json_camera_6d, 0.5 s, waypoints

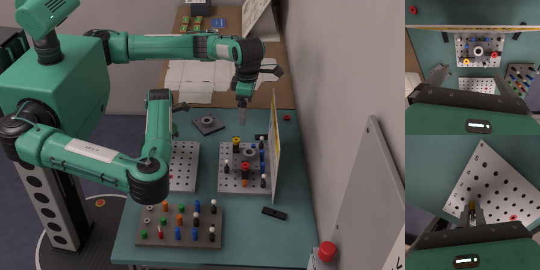R -131 42 1447, 3 75 66, 64 50 -59, 13. L 135 -79 1278, 3 75 66, -24 65 -72, 110. Camera 1886, -3 -75 -66
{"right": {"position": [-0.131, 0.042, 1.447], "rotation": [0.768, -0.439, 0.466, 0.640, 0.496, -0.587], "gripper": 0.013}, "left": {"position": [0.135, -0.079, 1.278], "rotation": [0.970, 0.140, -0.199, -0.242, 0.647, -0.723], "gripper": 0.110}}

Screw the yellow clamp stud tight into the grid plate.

{"right": {"position": [-0.131, 0.042, 1.447], "rotation": [0.883, 0.292, -0.368, -0.469, 0.595, -0.653], "gripper": 0.000}, "left": {"position": [0.135, -0.080, 1.278], "rotation": [0.970, 0.139, -0.200, -0.242, 0.648, -0.722], "gripper": 0.110}}
